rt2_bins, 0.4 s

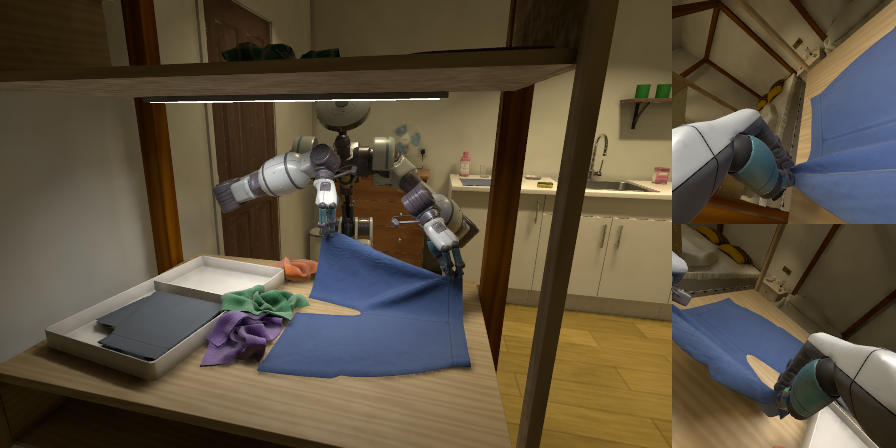R 743 22 1025, 0 0 -100, 100 5 0, 0, tips 21 46 153, 31 64 155, 5 61 153. L 832 407 933, 4 34 -94, -91 -37 -18, 1, tips 23 -41 154, 30 -62 155, 8 -61 154. Base. Camera 1919 200 1383, -95 -12 -27, -13 99 0

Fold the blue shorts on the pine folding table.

0 158 126 141 128 126 128 255 128 128 128 128 128 128 128 128 128 138 128 135 139 126 130 255 128 128 128 128 128 128 128 128 128 128 128 128
